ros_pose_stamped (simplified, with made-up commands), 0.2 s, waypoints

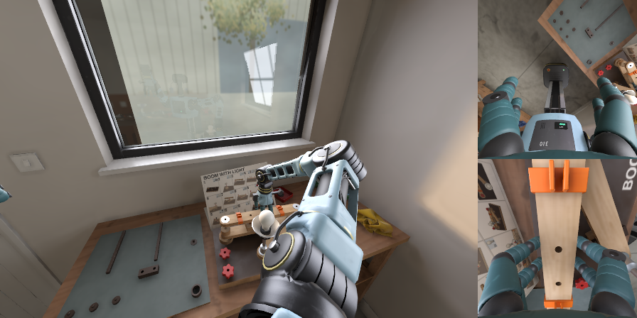R 253 -642 957, 0 0 -100, -66 76 -1, 43, tips 19 -28 130, 19 31 131, -19 31 131, -19 -28 131. L 447 -21 1402, 0 0 -100, 0 -100 0, 112, tips 19 66 131, 19 -66 131, -19 -66 131, -19 66 131. Base. Camera 94 -84 1525, 41 -80 -44, -89 -46 0
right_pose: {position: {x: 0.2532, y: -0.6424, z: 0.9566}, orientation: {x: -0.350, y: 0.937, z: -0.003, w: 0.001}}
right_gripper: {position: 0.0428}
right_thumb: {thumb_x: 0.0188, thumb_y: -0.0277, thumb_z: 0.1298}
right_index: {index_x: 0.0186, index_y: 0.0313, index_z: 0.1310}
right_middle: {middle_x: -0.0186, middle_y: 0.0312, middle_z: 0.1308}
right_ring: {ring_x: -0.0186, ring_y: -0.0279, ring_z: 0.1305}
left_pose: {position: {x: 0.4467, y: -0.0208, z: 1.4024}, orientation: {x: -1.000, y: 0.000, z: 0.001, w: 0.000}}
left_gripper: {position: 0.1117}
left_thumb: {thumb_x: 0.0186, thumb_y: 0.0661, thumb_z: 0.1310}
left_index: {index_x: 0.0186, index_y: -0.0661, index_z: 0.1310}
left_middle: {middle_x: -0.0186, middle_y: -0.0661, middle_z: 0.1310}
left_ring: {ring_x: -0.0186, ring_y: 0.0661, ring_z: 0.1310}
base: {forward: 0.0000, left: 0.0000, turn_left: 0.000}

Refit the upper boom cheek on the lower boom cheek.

right_pose: {position: {x: 0.2526, y: -0.6424, z: 0.9535}, orientation: {x: -0.350, y: 0.937, z: -0.002, w: 0.000}}
right_gripper: {position: 0.0279}
right_thumb: {thumb_x: 0.0187, thumb_y: 0.0037, thumb_z: 0.1170}
right_index: {index_x: 0.0186, index_y: -0.0162, index_z: 0.1061}
right_middle: {middle_x: -0.0186, middle_y: -0.0163, middle_z: 0.1059}
right_ring: {ring_x: -0.0186, ring_y: 0.0176, ring_z: 0.1056}
left_pose: {position: {x: 0.4469, y: -0.0218, z: 1.4023}, orientation: {x: -1.000, y: 0.000, z: 0.000, w: 0.001}}
base: {forward: -0.0001, left: -0.0001, turn_left: 0.000}
